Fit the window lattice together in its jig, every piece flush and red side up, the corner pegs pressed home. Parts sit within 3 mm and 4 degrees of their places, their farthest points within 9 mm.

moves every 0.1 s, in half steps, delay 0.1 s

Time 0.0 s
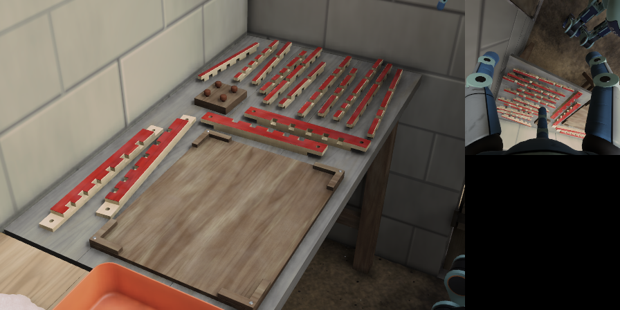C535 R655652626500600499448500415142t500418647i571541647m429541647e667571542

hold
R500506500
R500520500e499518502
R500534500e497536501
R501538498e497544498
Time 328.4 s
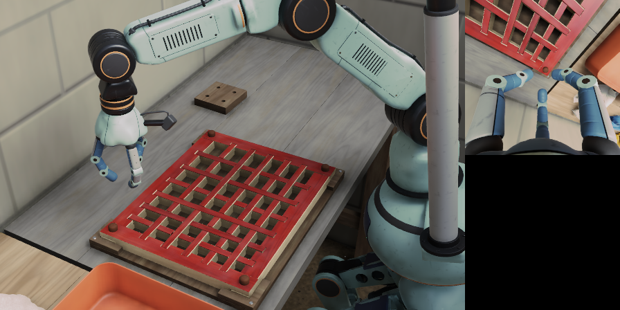C535 R448682491501600500452501412036t500474647i522513646m477513646e530607515

hold
hold
hold
hold
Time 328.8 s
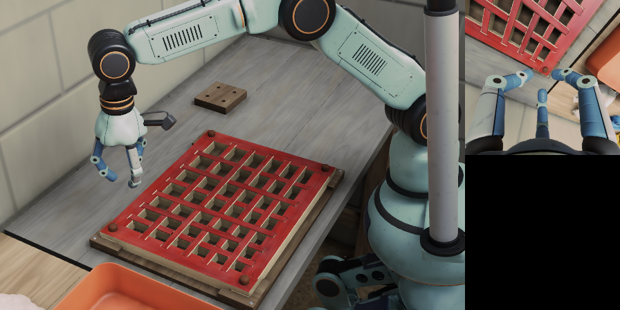C535 R448682491501600500452501412036t500474647i522513646m477513646e530608515

hold
hold
hold
hold
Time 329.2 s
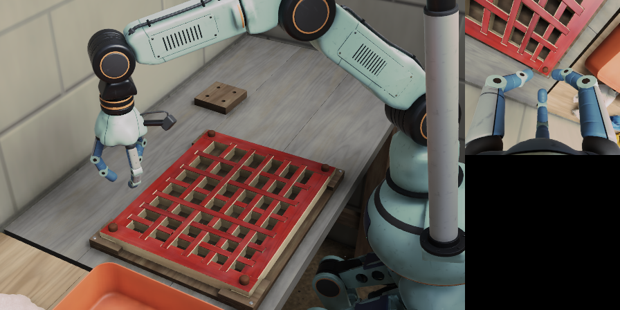C535 R448682491501600500452501412036t500474647i522513646m477513646e530608515

done
